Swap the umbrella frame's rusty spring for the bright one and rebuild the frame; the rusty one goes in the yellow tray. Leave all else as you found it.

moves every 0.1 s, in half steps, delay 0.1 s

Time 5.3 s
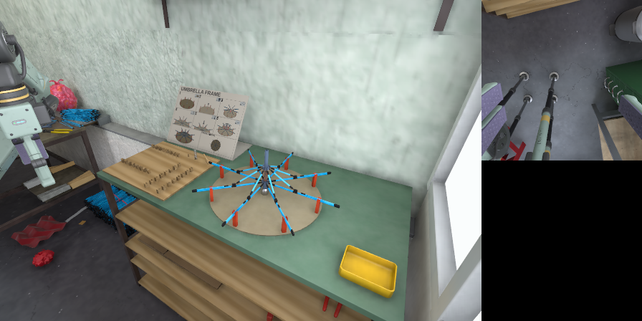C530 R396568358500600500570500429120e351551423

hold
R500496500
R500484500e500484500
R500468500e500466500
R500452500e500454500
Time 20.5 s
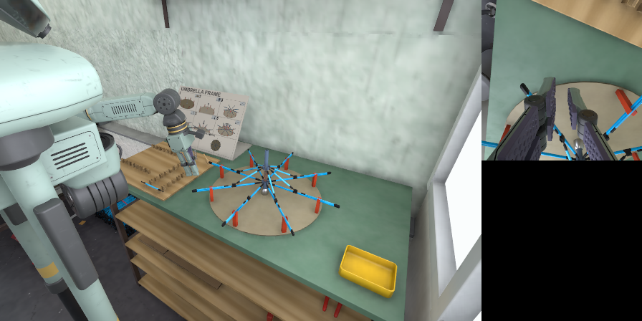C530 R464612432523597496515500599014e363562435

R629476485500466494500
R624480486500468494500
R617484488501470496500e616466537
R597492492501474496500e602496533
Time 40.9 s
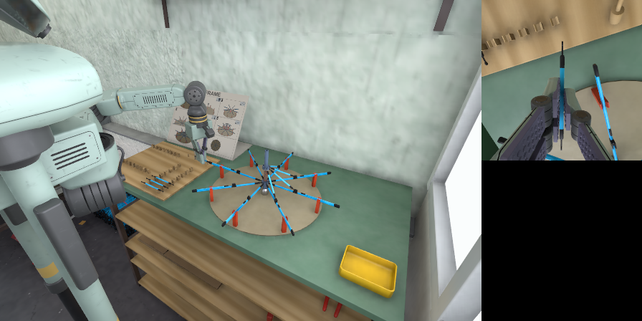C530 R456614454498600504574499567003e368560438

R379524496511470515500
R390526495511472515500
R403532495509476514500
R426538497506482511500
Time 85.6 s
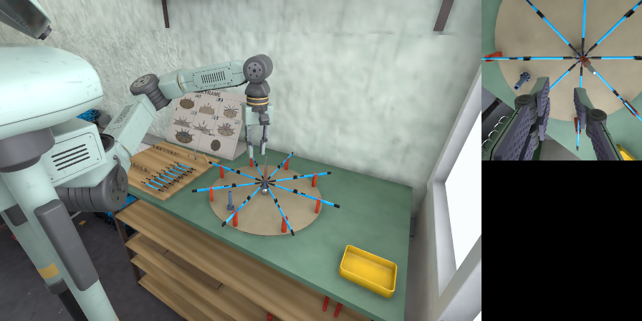C530 R515589427500600499598500520028e430550447

R543510532
R522522517
R508522507
hold
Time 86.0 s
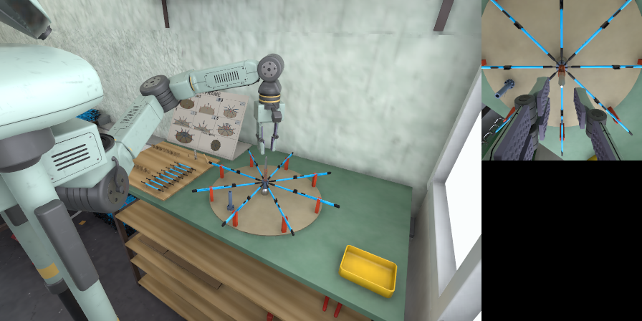C530 R521592432500600500598500520028e434552447

hold
hold
R500510500
R500524500
R502546501
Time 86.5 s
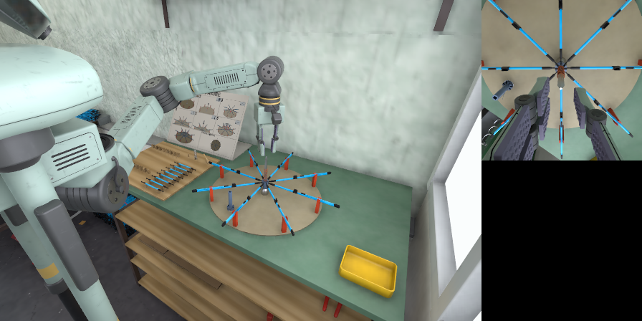C530 R521593432500600500598500520028e434553448

R500562500
R500570500
R500568500
R500560500
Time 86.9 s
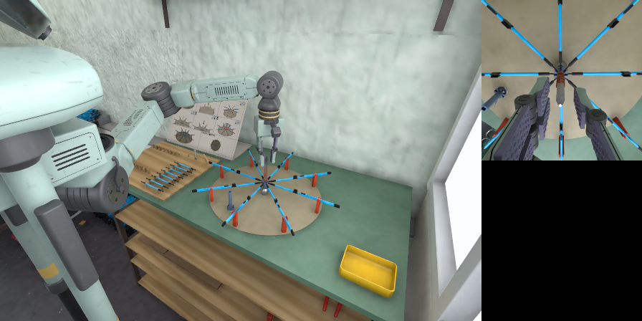C530 R521604432500600500598500520028e433557449

R500548500
R500530500
R500520500500500500472
hold
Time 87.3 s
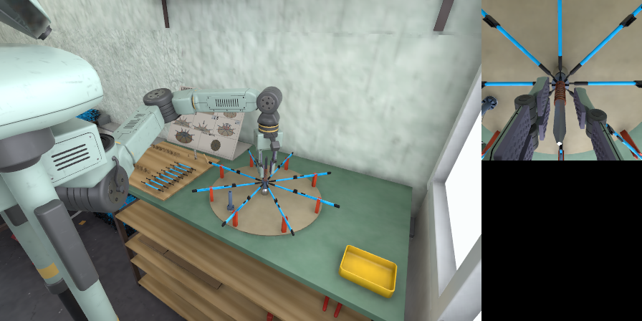C530 R521614432500600500598500520028e433562451

R500502500
hold
hold
hold
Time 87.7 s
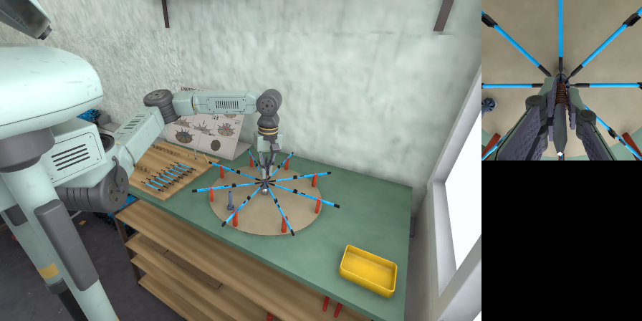C530 R521615432500600500598500520011e433563451

hold
hold
R500498500
R500488500
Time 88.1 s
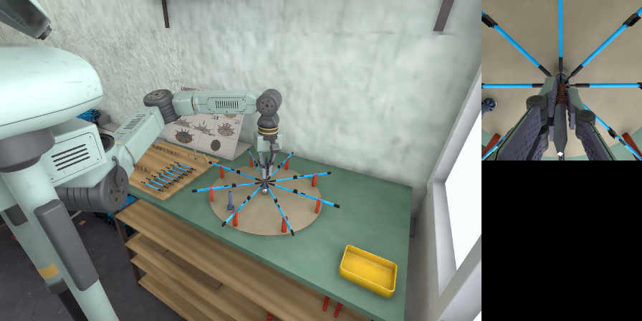C530 R521615432500600500598500520010e433563451

R500472500
R500446500
R500422500
R500406500
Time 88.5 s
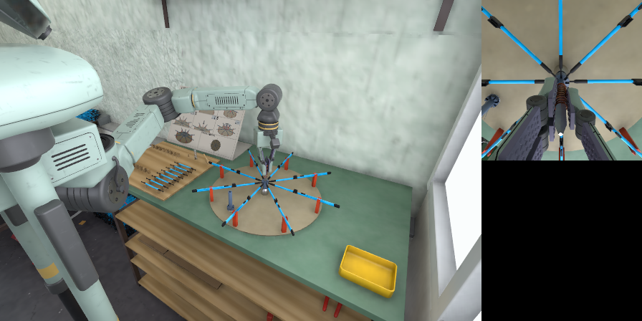C530 R521609432500600500598500520010e433560450

R501400498
R504418493500502500500
R510440485503508500500
R522472469507522501500
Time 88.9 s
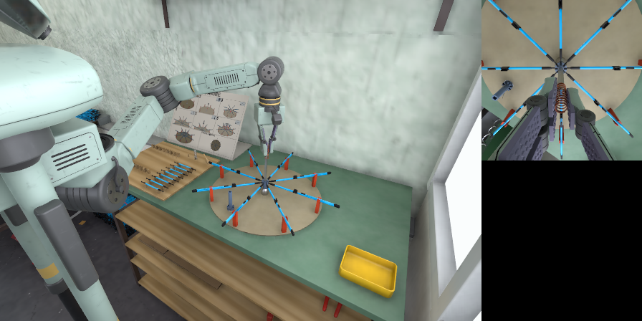C530 R521591431500600500598500520010e434551447

R535498451510534501500
R548516433513544501500
R557524419514552499500
R559530414515556498500
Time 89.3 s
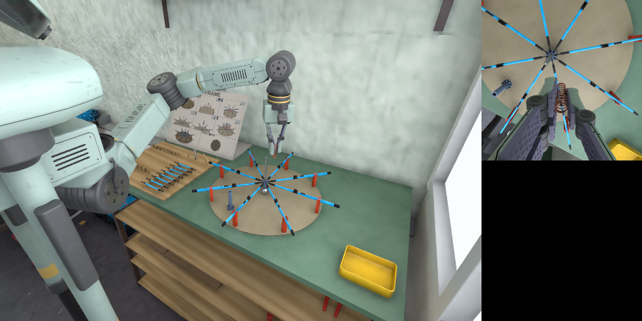C530 R529589420501600508600500493010e447548442

R560532412517558496500
R559532414514556493500
R559532414512556492500
R559532414514556491500
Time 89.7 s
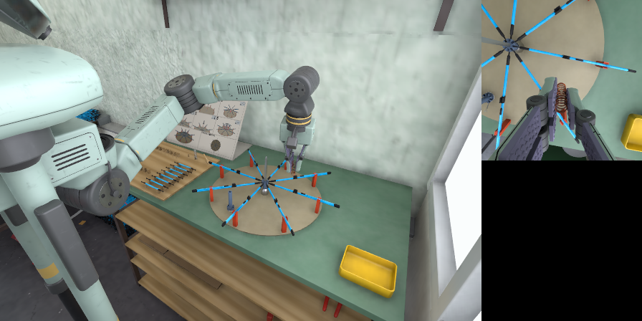C530 R540594404507598516591500459010e457549437

R559532414512556489500
R560532412510556488500
R560532412509556487500
R560530412509558487500
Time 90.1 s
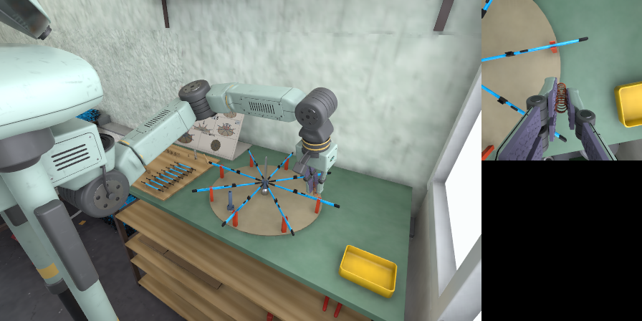C530 R552601386521596519568500427010e469552430

R560530412507558485500
R561532415506556484500
R561532415503556484500
R557532417502554483500
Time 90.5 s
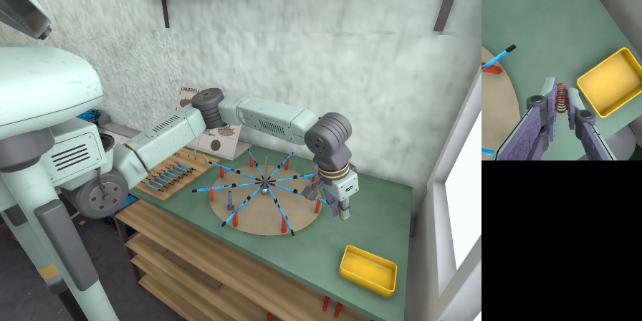C530 R565607368536592514533501406010e478556424

R553532424500548484500
R541532438499540486500
R532532454498530490500
R519530475498518493500
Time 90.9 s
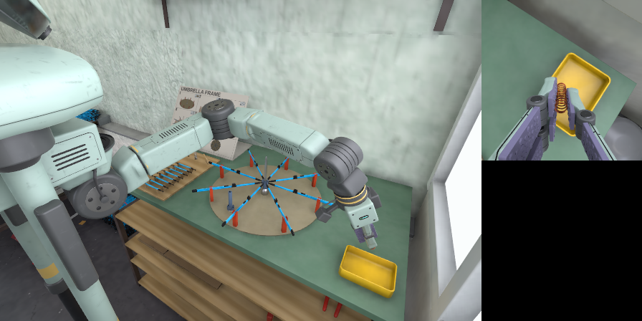C530 R575614352548588500499501400010e485563419

R510524488
R503514497498502499500
hold
hold
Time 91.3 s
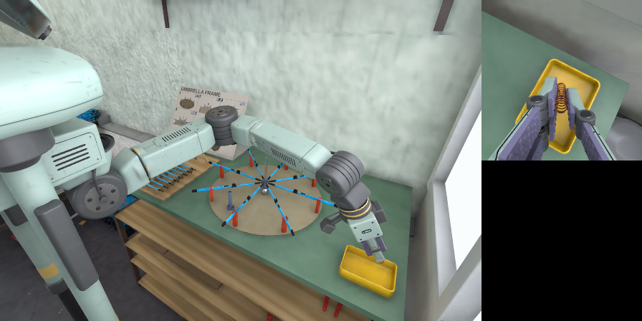C530 R578619348550586495490500400010e486567418

hold
R497518503e500518506
R496538505e500524506
R499548504e500526506
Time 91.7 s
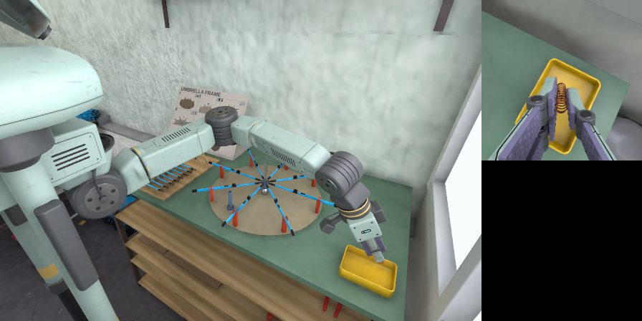C530 R578621349550586495490500400010e486569419

R500544503
R500532500
R498522499
R500510500
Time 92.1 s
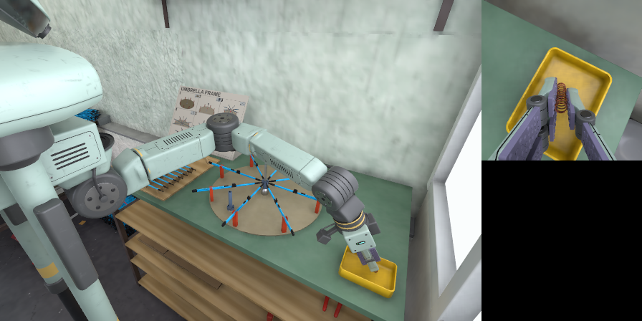C530 R578629349550586495491500400010e486573419

R500504500500500500517
hold
hold
hold
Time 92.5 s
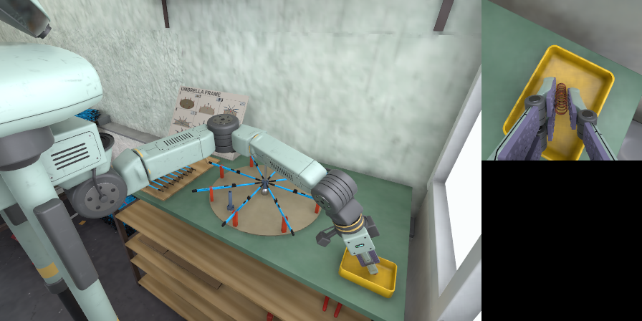C530 R578630349550586495491500400020e486573419

hold
hold
R500498500
R500490500
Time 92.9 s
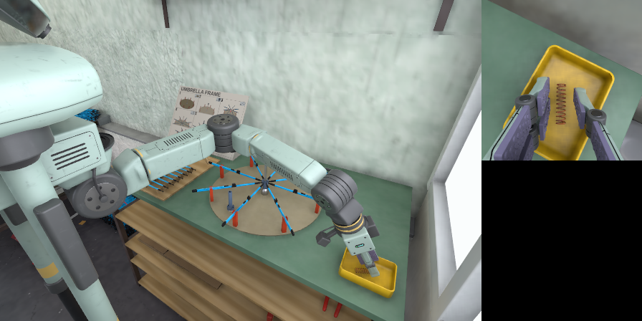C530 R578630349550586495491500400027e486573419

R500476500
R497452503
R492434509502498501500
R472428526500490503500
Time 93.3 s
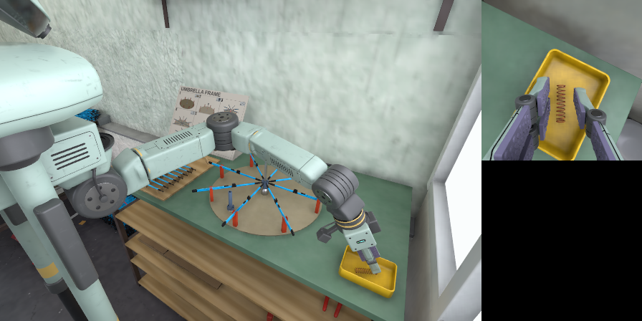C530 R577626349550586495491500400027e486571420

R452438546500482506500
R432458569501474508500
R419476581499468510500
R413492588499466510500e436486556
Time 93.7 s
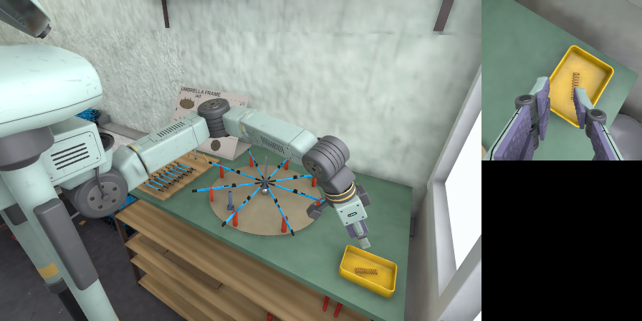C530 R566612360547588502505500400027e476560428

R411500590498466511500e430490556
R407504592498464511500e424490553
R408502590498464511500
R407502592498464511500
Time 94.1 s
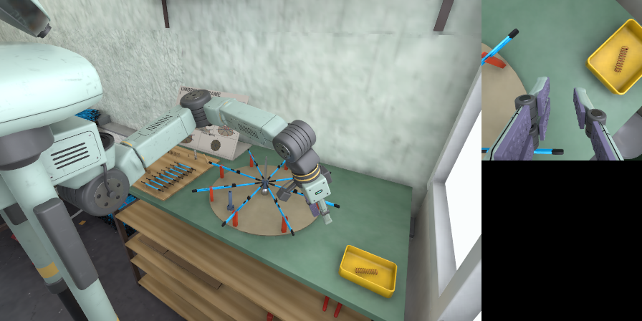C530 R548612378539591511529500404027e461558439

R407502592496464510500
R408502590495464509500
R408502590494464510500
R408502590494464510500
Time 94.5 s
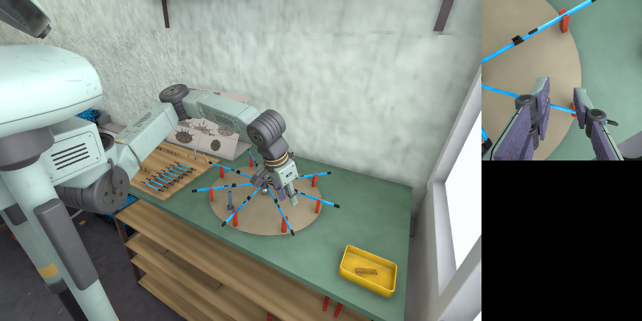C530 R529612397530594517552499414027e441557447

R409504593494464510500e398508526
R411502593494464510500e398512520
R413502594494464510500
R416502594493466508500
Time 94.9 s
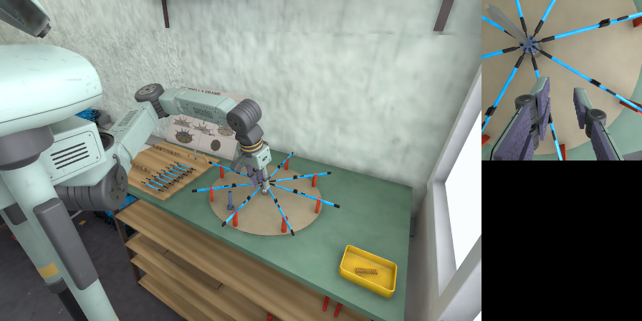C530 R513612413521596519569499428027e424558451

R415502598493464508500
R418502601492464506500
R423502598492466506500
R423502600492464506500
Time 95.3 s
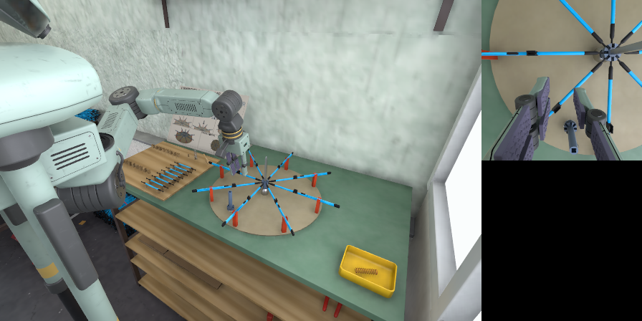C530 R494612435511598517586499450027e398561451

R423500600492464506500
R425500599492466503500
R423500598492466503500
R423500600492466503500
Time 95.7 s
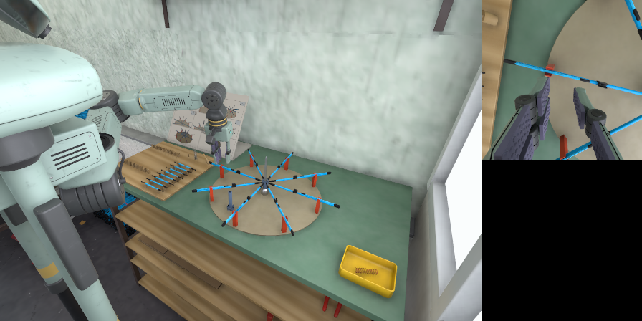C530 R478612456504599512596499472027e384564447

R422500602492466503500
R423502600492464501500
R426502597492466501500
R430504593493468502500
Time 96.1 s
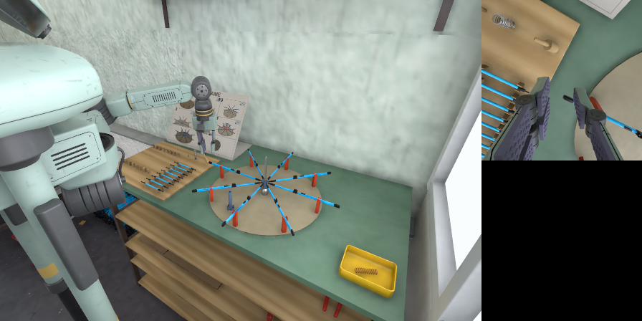C530 R462613476501600506600499497027e376565444

R434506585494470500500
R447512570494474500500
R460516555496482499500
R478518531500490500500
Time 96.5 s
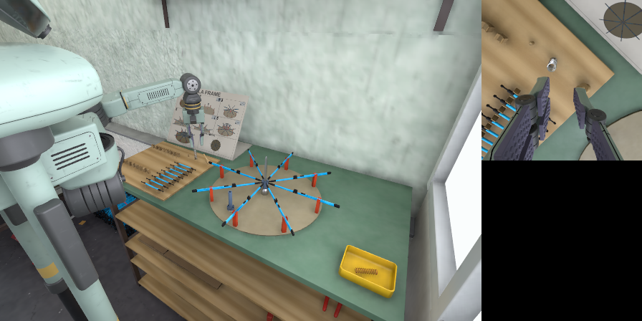C530 R449614493500600500598500517027e374567443

R491518513
R497512503502498501500
R500506500
hold
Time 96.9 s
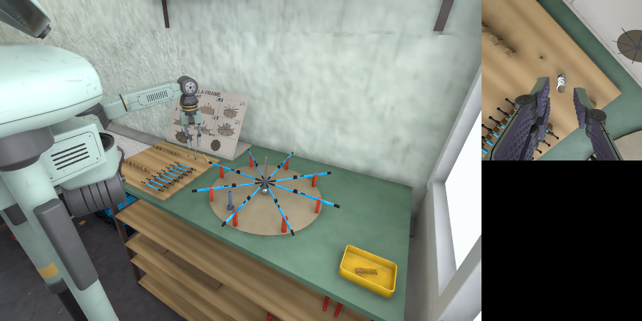C530 R447617496500600500598500520027e374568443

hold
R503518500
R504538498
R501548498
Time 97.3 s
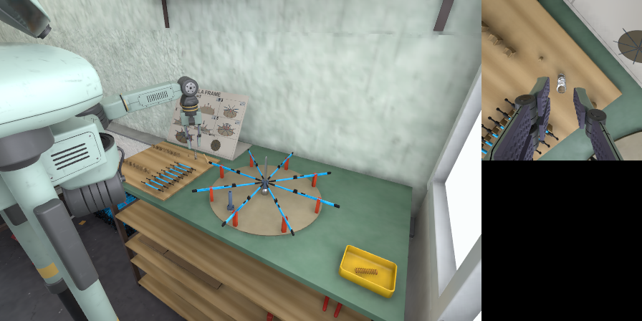C530 R447620496500600500598500521027e374570444

R500542500e496530502
R500530500
R500522500500500500472
R500512500
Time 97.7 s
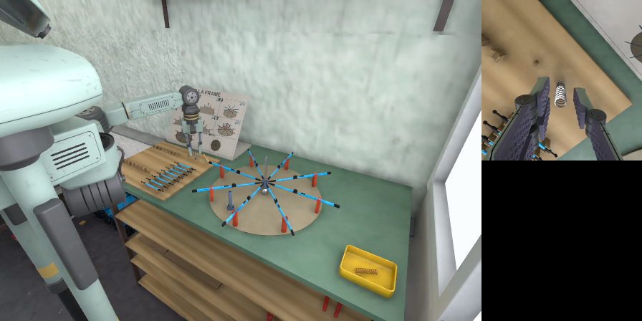C530 R448627495500600500598500521027e373574444

hold
hold
hold
hold
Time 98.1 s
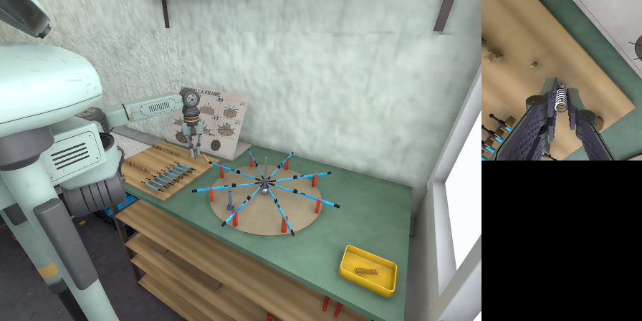C530 R448629495500600500598500521011e373575444

hold
hold
R500498500
R500488500
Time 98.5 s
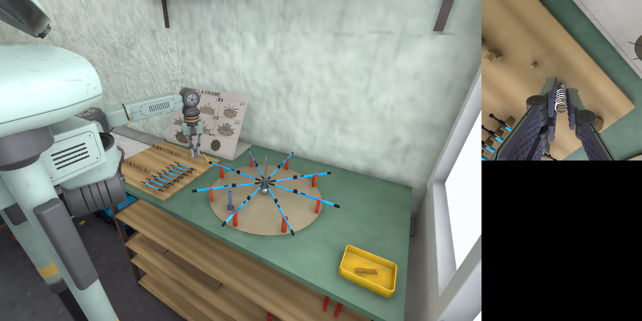C530 R448629495500600500598500521010e373575444

R501474498
R503452497
R511430491
R532418472
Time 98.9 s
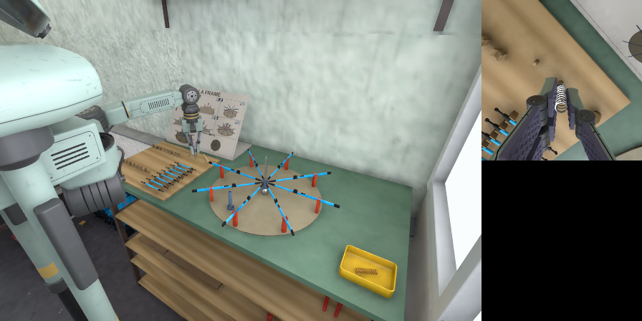C530 R448624495500600500598500521010e374572444

R555420452
R578430435e539448507
R588444423e547434504
R599454414e556440506
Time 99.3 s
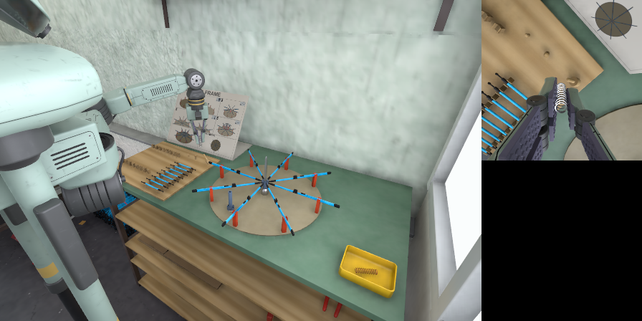C530 R458608487500600501598500521010e379563445

R600460412e563456510
R602464413
R598466415
R600464412e582484513
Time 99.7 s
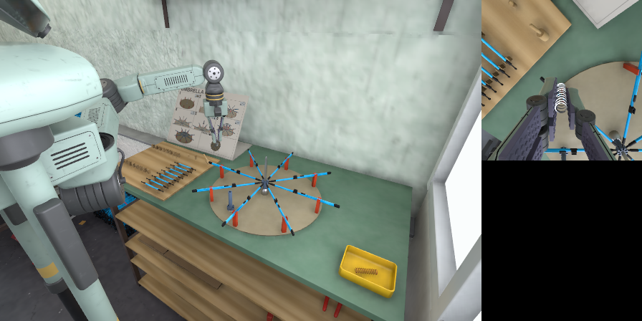C530 R478599469499600501598500521010e392552446

R599464414
R599464417
R600464415
R594470420
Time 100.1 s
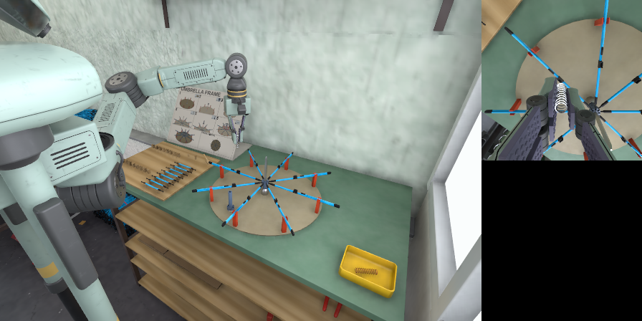C530 R501590449499600501598501521010e416546447

R584476425
R571484437
R556494451
R532508472
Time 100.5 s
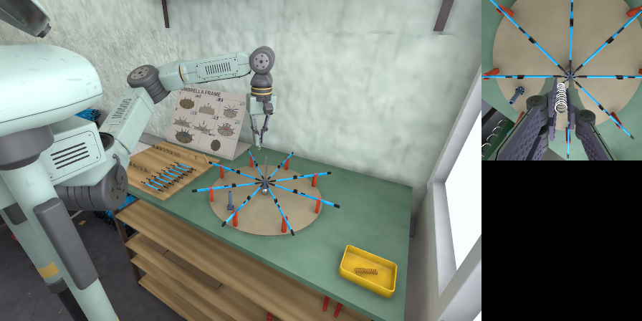C530 R516586436499600501598501521010e429543445

R515514489
R505512497
hold
hold
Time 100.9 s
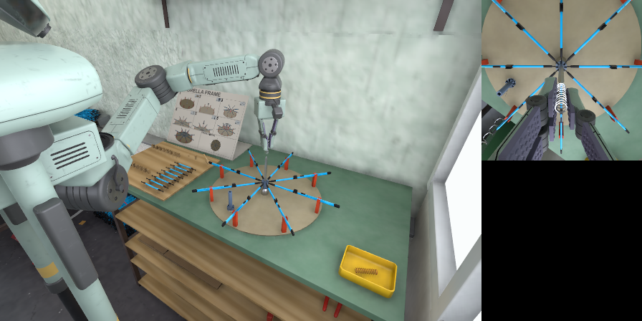C530 R521588432500600500598500521010e433544444

hold
R500506500
R500514500
R500520500
R500520500
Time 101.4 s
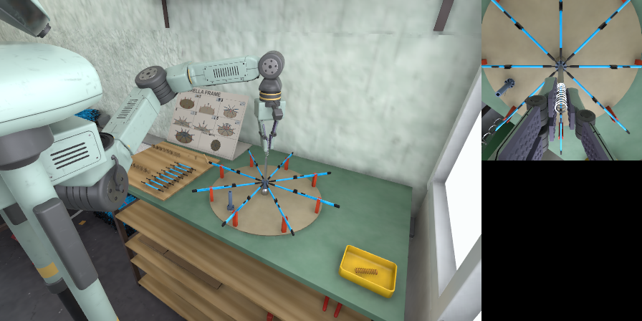C530 R521590432500600500598500521010e433545445

R500518500
R500520500
R500542500
R500564500
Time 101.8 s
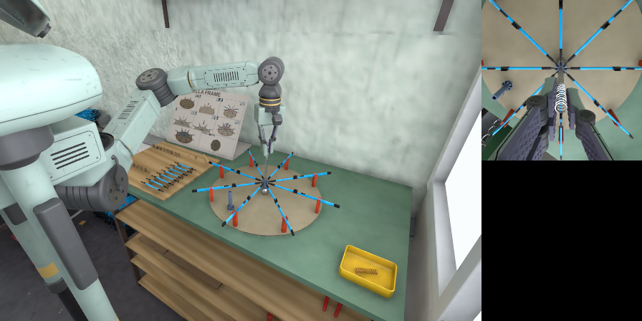C530 R521594432500600501598500521010e433547446

R501576498498500499500
R501572498
R501560498
R501544498
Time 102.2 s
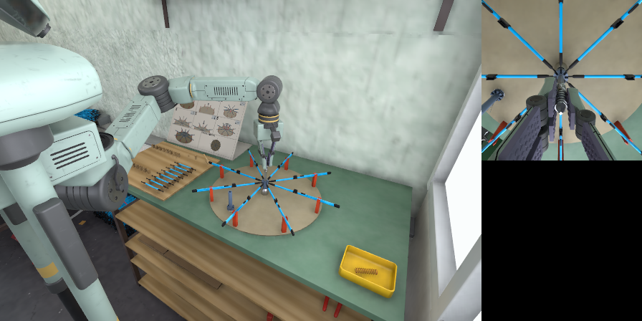C530 R521609432500600500598500521010e432554449

R501532498
R501522498
R501512498
R501506498
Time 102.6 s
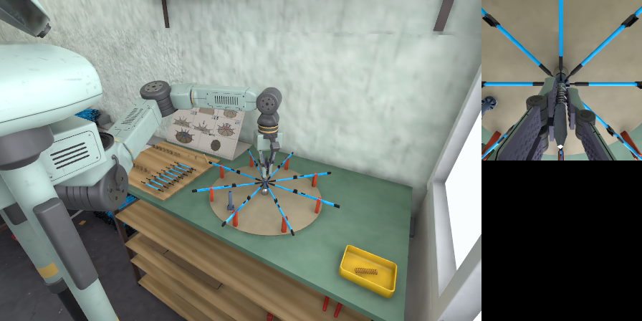C530 R521614432500600500598500521010e432556449

hold
R501502498
hold
hold
R501500498500500500517
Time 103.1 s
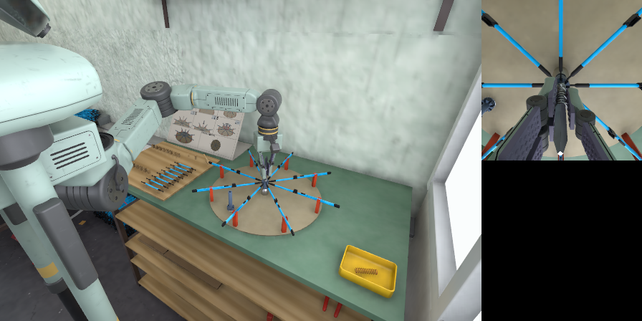C530 R521615432500600500598500521010e432556449

hold
hold
hold
hold
